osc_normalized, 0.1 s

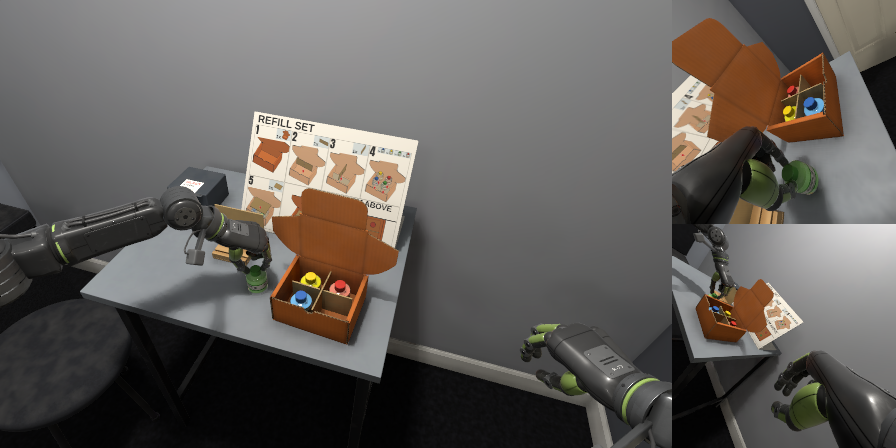R 443 -435 995, 38 13 -92, 75 54 38, 13, tips 15 33 125, 24 61 125, 6 61 126, -10 40 66, -21 39 60. L 597 97 863, 11 1 -99, -49 87 -5, 11, tips 15 -29 124, 15 -65 126, 7 -44 74, -10 -40 66, -21 -39 59. Base. Camera 76 -218 1506, 73 19 -65, 28 -96 3

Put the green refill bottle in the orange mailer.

[0.000, 0.000, 0.000, 0.000, 0.000, 0.000, 0.73, 0.000, 0.000, 0.000, 0.000, 0.000, 0.000, 0.000, 0.000, 0.000, 0.000, 0.000, 0.000, 0.000, 0.000, 0.000, 0.000, 0.000, 0.000, 0.000, 0.000, 0.000, 1.00, 0.000, 0.000, 0.000, 0.002, 0.023, -0.008, 0.000, 0.000, 0.000, 0.000, 0.000, 0.000, 0.000, 0.000, 0.000, 0.000, 0.000, 0.000]
